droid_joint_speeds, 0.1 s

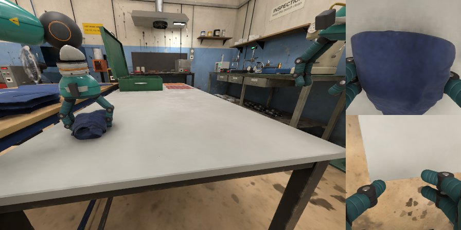R joints 94 98 -57 118 95 -82 35, 480 -339 146, 18 1 -98, 97 18 18, 44, tips 0 -31 146, 12 30 146, -12 30 147. L joints 91 72 -67 107 -101 80 -18, 532 245 19, 13 2 -99, 25 -97 2, 70, tips 0 44 146, 12 -43 147, -12 -43 146. Torso joints 371. Base. Head 0 20. Camera 187 0 174, 94 0 -34, 0 -100 0

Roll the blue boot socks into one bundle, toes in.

[0.00, 0.00, 0.00, 0.00, 0.00, 0.00, 0.00, 0.65, 0.000, 0.000, 0.000, 0.000, 0.000, 0.000, 0.000, 0.000, 0.000, 0.00, 0.00, 0.00, 0.00, 0.00, 0.00, 0.00, 0.52, 0.000, -0.079, -0.012, 0.000, 0.047, 0.000, 0.000, 0.072, -0.008, 0.000, 0.000, 0.000, 0.00, 0.00, 0.00]
